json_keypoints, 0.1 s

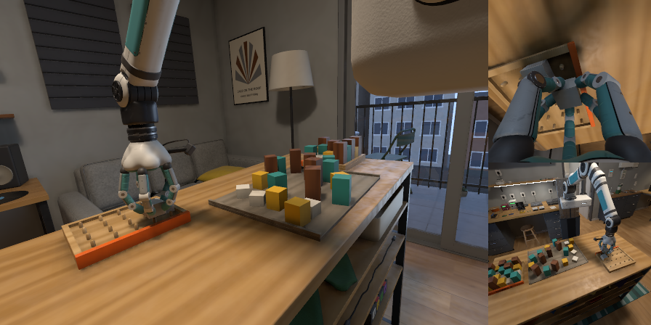R 657 180 64, 0 2 -100, -47 88 2, 37, tips 0 -26 146, 26 -8 146, 16 21 146, -16 22 146, -28 -9 146. Base. Camera 122 285 257, 81 -55 -22, -58 -81 -8
{"arm": {"points": [657.3, 178.2, 184.1, 670.8, 155.1, 63.7, 643.8, 205.7, 64.6], "thumb": [0.0, -26.1, 146.0], "index": [25.5, -8.1, 145.6], "middle": [15.7, 21.3, 145.8], "ring": [-16.1, 22.1, 145.9], "little": [-27.6, -9.0, 146.1]}, "base": [0.0, 0.0, 0.000]}

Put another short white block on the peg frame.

{"arm": {"points": [656.7, 178.5, 174.3, 666.7, 161.8, 54.0, 646.7, 199.4, 54.6], "thumb": [0.0, -16.2, 141.3], "index": [13.5, -11.1, 140.6], "middle": [4.7, 15.2, 140.8], "ring": [-8.1, 9.1, 138.9], "little": [-11.6, -4.1, 138.3]}, "base": [0.1, 0.0, 0.000]}
